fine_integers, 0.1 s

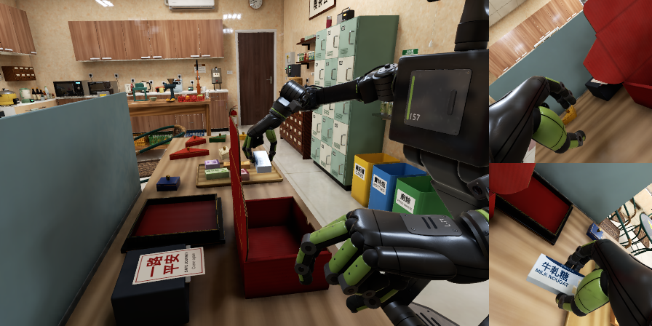R 470 -244 927, 0 0 -100, 99 -14 0, 40, tips 15 17 124, 23 72 125, 6 72 125, -10 42 56, -22 42 51. L 553 346 958, 46 -26 -85, -75 39 -53, 46, tips 15 -16 124, 24 -77 125, 7 -78 125, -10 -40 66, -21 -39 60. Base. Camera 698 572 1187, -20 -93 -31, -98 22 -3
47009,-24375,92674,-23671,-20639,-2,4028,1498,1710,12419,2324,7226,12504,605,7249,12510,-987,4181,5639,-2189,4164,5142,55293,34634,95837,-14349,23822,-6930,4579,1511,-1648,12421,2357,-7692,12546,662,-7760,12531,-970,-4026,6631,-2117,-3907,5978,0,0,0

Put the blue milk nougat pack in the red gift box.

48074,-19186,92668,-23578,-20739,16,2561,1592,2608,12305,2282,6812,12448,596,6845,12415,-994,4317,5578,-2141,4138,5150,55285,34642,95844,-14343,23821,-6941,4574,1524,-1605,12428,2366,-7745,12556,683,-7774,12541,-976,-4059,6615,-2150,-3857,5926,2,-2,-1
